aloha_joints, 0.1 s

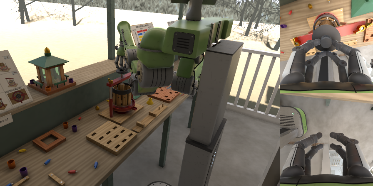R joints 85 -25 76 59 126 140 125, 113 -582 114, 0 -1 -100, 10 -99 1, 19, tips 19 -18 146, 18 17 146, -18 18 147, -18 -17 147. L joints -42 51 52 13 111 158 -132, 510 -187 344, -1 1 -100, -26 -96 -1, 25, tips 18 19 146, 18 -21 146, -18 -5 146, -18 4 146. Torso joints 704. Base. Camera -241 814 785, 47 -76 -44, -84 -54 5
[-0.732, 0.893, 0.904, 0.221, 1.941, 2.752, -2.303, 0.20, 0.018, 0.019, 0.146, 0.018, -0.021, 0.146, -0.018, -0.005, 0.146, -0.018, 0.004, 0.146, 1.489, -0.435, 1.322, 1.021, 2.203, 2.438, 2.184, 0.15, 0.019, -0.018, 0.146, 0.018, 0.017, 0.146, -0.018, 0.018, 0.147, -0.018, -0.017, 0.147, 0.704, 0.000, 0.000, 0.000]

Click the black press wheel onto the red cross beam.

[-0.733, 0.878, 0.905, 0.236, 1.945, 2.746, -2.297, 0.08, 0.019, -0.011, 0.129, 0.019, 0.022, 0.119, -0.018, 0.037, 0.112, -0.018, -0.038, 0.111, 1.488, -0.434, 1.321, 1.020, 2.203, 2.438, 2.185, 0.15, 0.019, -0.018, 0.146, 0.018, 0.017, 0.146, -0.018, 0.019, 0.147, -0.018, -0.017, 0.147, 0.704, 0.000, 0.000, 0.000]
